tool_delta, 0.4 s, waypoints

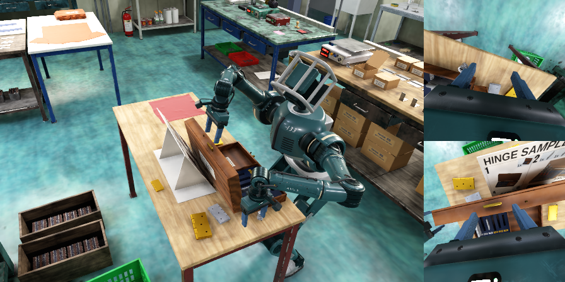R 18 744 1075, -19 98 -8, -43 0 91, 76. L 179 934 798, 0 100 0, -85 0 -53, 77. Base. Camera 1066, 1 58 81, 100 -2 0

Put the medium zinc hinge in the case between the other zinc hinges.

R500494546 L500501501 B500500500
